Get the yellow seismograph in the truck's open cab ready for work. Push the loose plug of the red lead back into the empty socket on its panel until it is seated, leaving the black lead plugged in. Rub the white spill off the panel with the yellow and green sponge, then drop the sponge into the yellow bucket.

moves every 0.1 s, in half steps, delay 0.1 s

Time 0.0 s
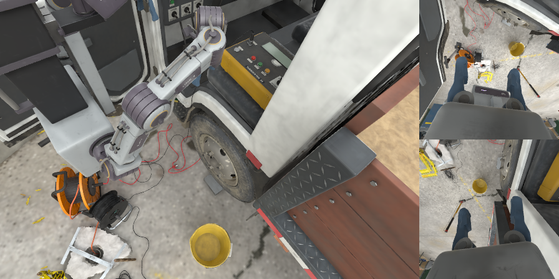C562 R507638379500600501556499583072e473612328 L456638450509600500569494428072e396613429

hold
R492500503504498506500 L502514498496494500500
R482500505509496513500 L504536496490486501500
R468500508516494525500 L508562494484476501500
R458500509520492533500 L511586491478466501500
R448496505523490539500 L511600489474460502500
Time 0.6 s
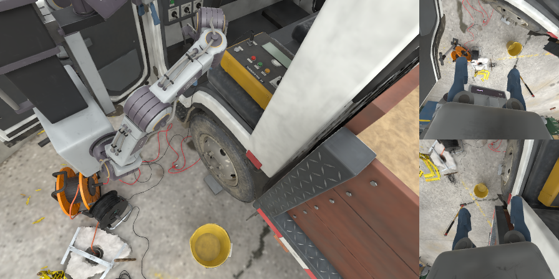C562 R505638380492600506555499584072e474612326 L456644450508600496575491434072e396613429

R440490500523488543500 L509610487472456502465
R431480490521488543500 L507612488472454502500
R424472479521486543500 L505614486474452500500
R418462467519486541500 L501616484476452500500
R415458457517486539500 L497618482476450500500
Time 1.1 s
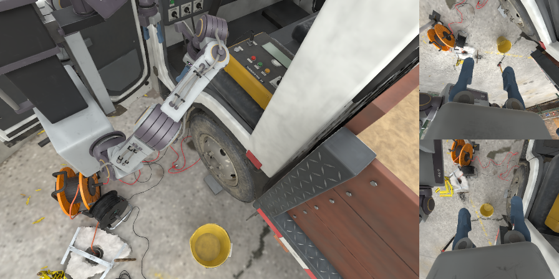C562 R492636379466592518548501588072e481615316 L458665447511597480590482461047e399612426

R415454449514486533500 L495620480478450499500
R414454445512488529500 L491620481480450499500
R416454441510488523500 L489622479482450501500
R416456439507490518500e523534446 L484624477484450501500
R418460439507492514500 L482624475486448501500e528514498
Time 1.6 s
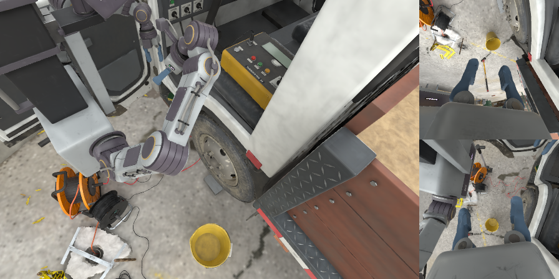C562 R476627370446581523541501591072e485620303 L457688443519594471598479495037e404613421

R418462439507494510500 L480624473488448501500
R424468445505494508500 L478624471488448501500
R433472452504496506500 L476624471490448501500
R452480465 L472622470490448503500
R471488478 L470622470490446503500
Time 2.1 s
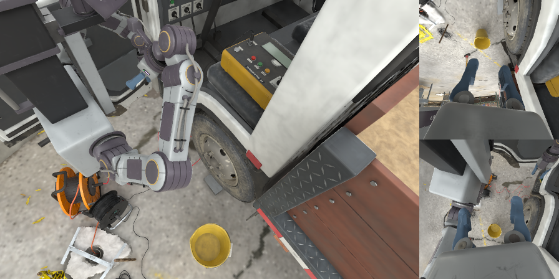C562 R461620359441577524537500593072e488625294 L454712438529591471593481530037e411617423

R487494489500498502500 L468620468492446503500
L466620468492446503500
L464618466494446502500
L462616466494446502500
L460614467494448502500
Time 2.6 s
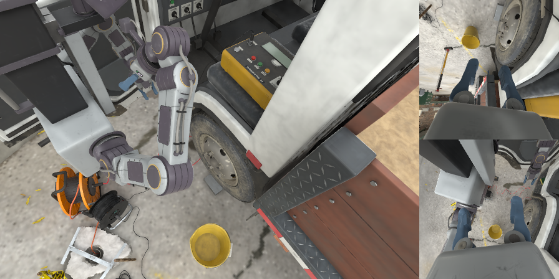C562 R459619357440577523536500593072e488626293 L448736432536590477577485562037e419627429

L456614467494448500500
L454614465494446500500
L450612465494446500500
L448610465494446502500
L446610465496446500500
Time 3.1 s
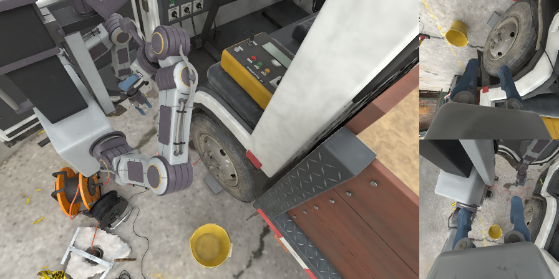C562 R459619357440577523536500593072e488626293 L439758425542590487551489586037e427647439

L442608464496446500500
L437608462496446500500
L434606464496446498500
L432606464496446498500
L427604463496446496500
